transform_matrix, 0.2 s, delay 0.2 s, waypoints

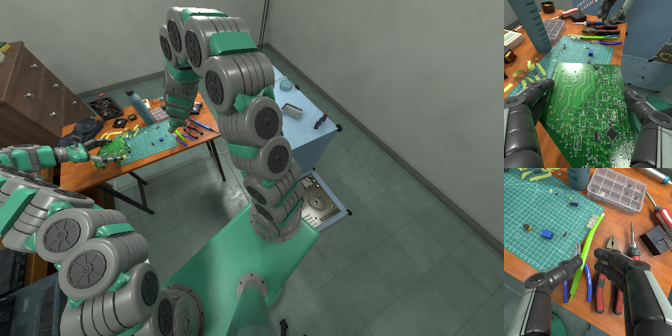R 716 -201 825, 58 5 -81, 28 -95 14, 16, tips 0 -16 144, 12 17 146, -12 16 146. L 769 92 845, 0 -81 -58, -100 1 -1, 102, tips 0 61 146, 12 -56 146, -12 -59 146. Camera -3 -46 1474, 36 -35 -87, -70 -71 0
right matrix: 0.767 0.280 0.577 0.716 0.309 -0.950 0.050 -0.201 0.562 0.140 -0.815 0.825; gripper: 0.016; thumb: 0.000 -0.016 0.144; index: 0.012 0.017 0.146; middle: -0.012 0.016 0.146
left matrix: -0.012 -1.000 -0.003 0.769 -0.585 0.009 -0.811 0.092 0.811 -0.008 -0.585 0.845; gripper: 0.102; thumb: 0.000 0.061 0.146; index: 0.012 -0.056 0.146; middle: -0.012 -0.059 0.146

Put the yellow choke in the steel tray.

right matrix: 0.626 0.270 0.732 0.729 0.369 -0.929 0.027 -0.102 0.687 0.253 -0.681 0.825; gripper: 0.020; thumb: 0.000 -0.019 0.145; index: 0.012 0.018 0.146; middle: -0.012 0.019 0.147
left matrix: -0.008 -1.000 -0.001 0.770 -0.577 0.005 -0.817 0.092 0.817 -0.006 -0.577 0.846; gripper: 0.087; thumb: 0.000 0.026 0.145; index: 0.012 -0.037 0.147; middle: -0.012 -0.025 0.148
